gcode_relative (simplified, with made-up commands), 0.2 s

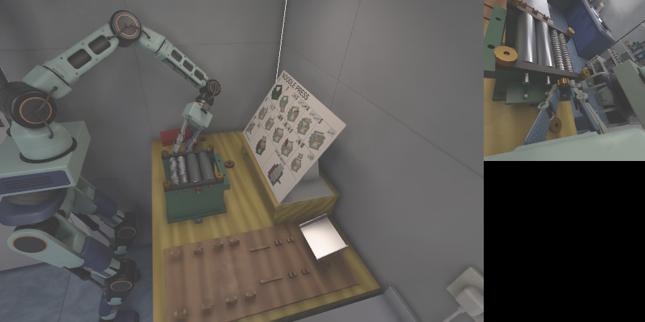R 422 18 135, -53 -67 -53, -71 0 71, 26. Base. Camera 403 -780 700, 24 75 -62, 96 -28 4

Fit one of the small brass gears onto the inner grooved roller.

G91 G1 X0.0 Y0.0 Z0.0 A0.0 B0.0 C0.0 S37.9
